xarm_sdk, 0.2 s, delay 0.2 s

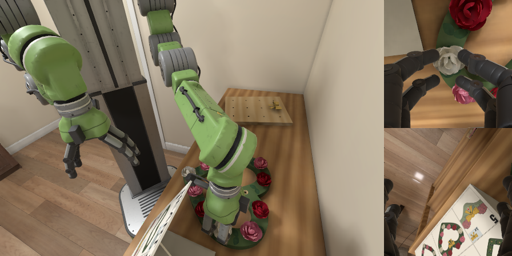R 388 -107 204, 1 1 -100, 31 95 1, 126, tips 18 -74 147, 18 74 147, -18 74 147, -18 -74 147. L 608 93 68, 0 0 -100, -48 88 0, 21, tips 19 19 146, 18 -18 146, -18 -18 146, -18 18 146. Base. Camera 773 -41 512, -73 34 -58, 48 87 -8
right.set_servo_cartesian([387.9, -107.0, 203.9, 179.4, 0.5, 162.0])
right.set_gripper_position(850)
right.move_thumb(18.4, -73.8, 146.7)
right.move_index(18.4, 73.7, 146.7)
right.move_middle(-18.4, 73.7, 146.7)
right.move_ring(-18.4, -73.7, 146.7)
left.set_servo_cartesian([608.0, 92.9, 68.0, -179.9, -0.1, -151.4])
left.set_gripper_position(140)
left.move_thumb(18.7, 18.6, 146.3)
left.move_index(18.4, -18.2, 146.0)
left.move_middle(-18.4, -17.9, 146.1)
left.move_ring(-18.4, 18.0, 146.0)
base.move(0.0, 0.0, 0.0)

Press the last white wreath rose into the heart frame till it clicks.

left.set_servo_cartesian([608.2, 93.6, 61.1, -179.9, -0.2, -151.4])
left.set_gripper_position(58)
left.move_thumb(18.7, 12.8, 145.6)
left.move_index(18.4, -12.6, 144.7)
left.move_middle(-18.4, -11.4, 144.8)
left.move_ring(-18.4, 12.5, 144.7)
base.move(-0.1, 0.0, 0.0)
